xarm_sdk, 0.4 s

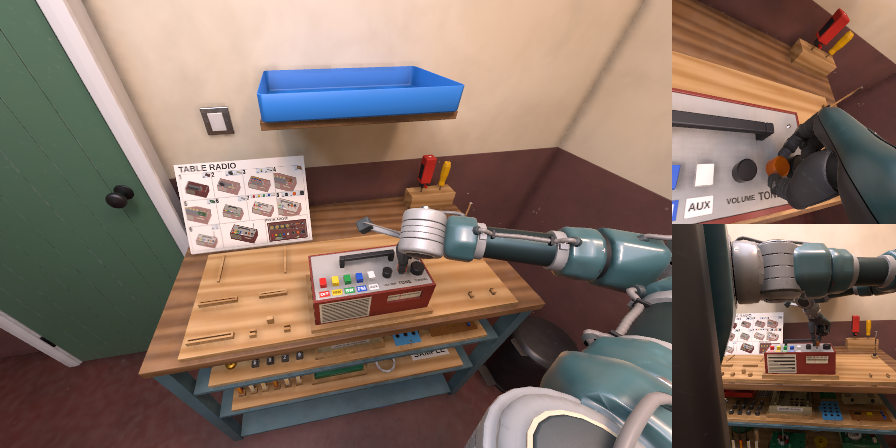R 391 -394 167, 0 0 -100, 63 -78 0, 9, tips 15 30 124, 15 64 125, 7 45 63, -10 43 56, -22 42 51. Base. Head -31 40. Camera 125 -49 636, 66 -39 -64, -51 -86 0
arm.set_servo_cartesian([391.3, -394.4, 166.5, -180.0, -0.1, 39.0])
arm.set_gripper_position(80)
arm.move_thumb(15.0, 30.5, 124.1)
arm.move_index(15.0, 64.4, 125.0)
arm.move_middle(6.7, 44.7, 62.8)
arm.move_ring(-10.1, 43.1, 55.7)
arm.move_little(-22.1, 41.9, 51.1)
base.move(0.0, 0.0, 0.0)
head.move(-30.5, 39.8)

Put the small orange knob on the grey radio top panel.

arm.set_servo_cartesian([391.4, -395.5, 156.4, -180.0, -0.1, 39.0])
arm.set_gripper_position(0)
arm.move_thumb(16.1, 40.3, 121.6)
arm.move_index(16.3, 53.6, 122.1)
arm.move_middle(6.7, 44.7, 62.7)
arm.move_ring(-10.4, 42.5, 55.8)
arm.move_little(-21.4, 41.1, 51.2)
